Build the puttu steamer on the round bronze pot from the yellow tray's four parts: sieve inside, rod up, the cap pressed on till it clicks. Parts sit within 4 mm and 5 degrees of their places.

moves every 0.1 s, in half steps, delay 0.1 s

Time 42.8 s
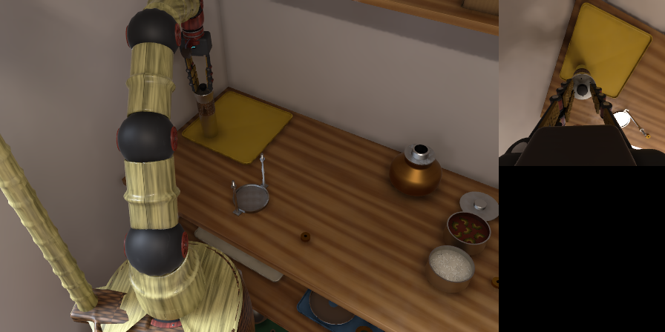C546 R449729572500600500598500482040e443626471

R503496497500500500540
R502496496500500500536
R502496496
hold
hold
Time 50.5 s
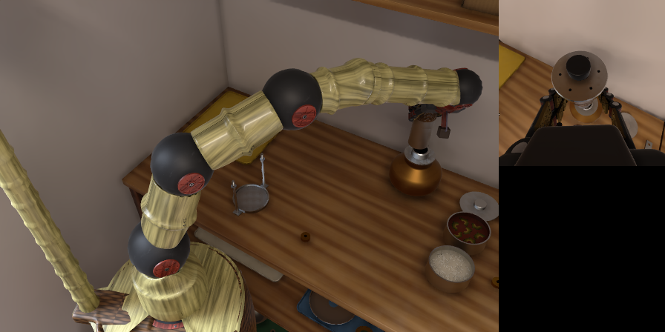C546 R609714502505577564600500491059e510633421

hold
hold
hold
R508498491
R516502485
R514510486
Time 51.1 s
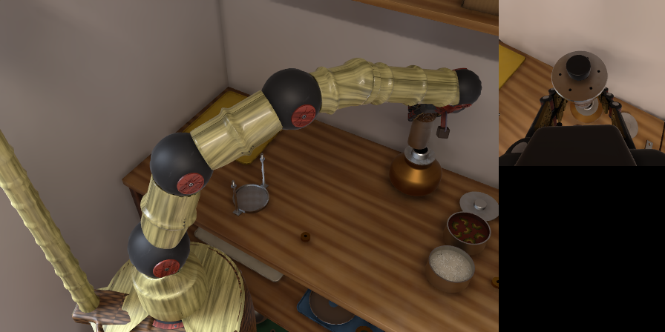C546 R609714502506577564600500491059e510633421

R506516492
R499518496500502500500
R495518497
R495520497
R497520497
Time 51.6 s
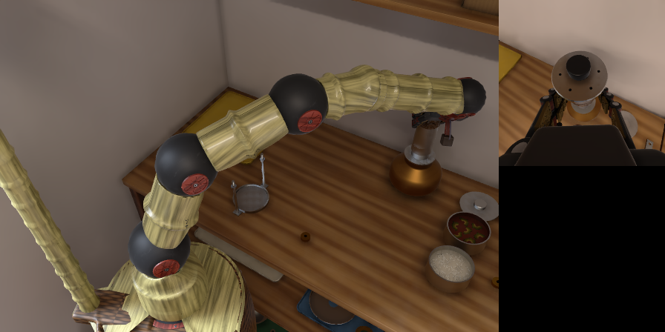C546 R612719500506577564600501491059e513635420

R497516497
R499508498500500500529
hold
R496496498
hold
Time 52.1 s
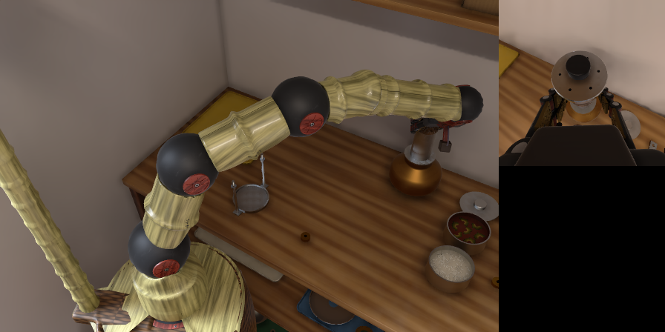C546 R612724500506577564600500491059e514637421

hold
hold
hold
hold
hold
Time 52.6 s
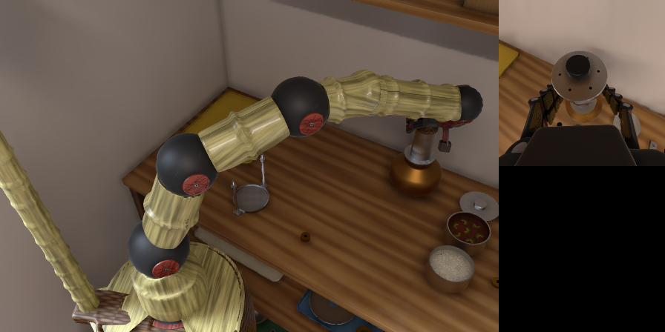C546 R612724500506577564600500491087e514637421

hold
R494488477
R492480452
R491468425
R490462408
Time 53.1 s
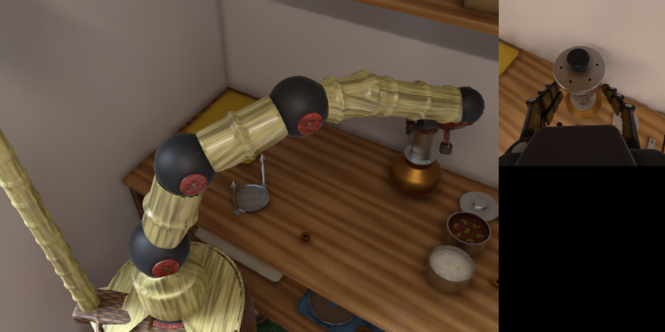C546 R611722496506577564600500491088e512635418

R490460402
R490464408
R492472429
R495480450
R496488470
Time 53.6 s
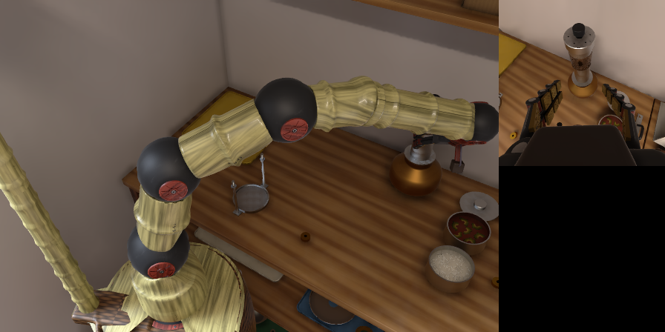C546 R609714473506576564600500490088e507628408

R496492483
hold
hold
hold
hold
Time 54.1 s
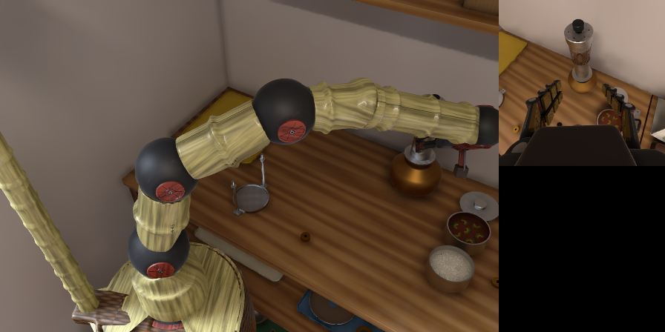C546 R609712469506577564600500491088e506627406

hold
hold
hold
hold
hold
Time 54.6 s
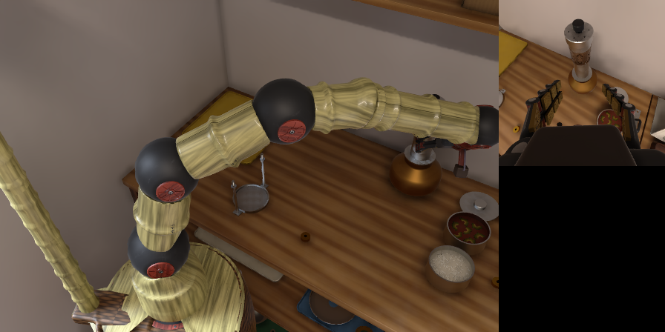C546 R609712469506577564600500491088e506627406

done
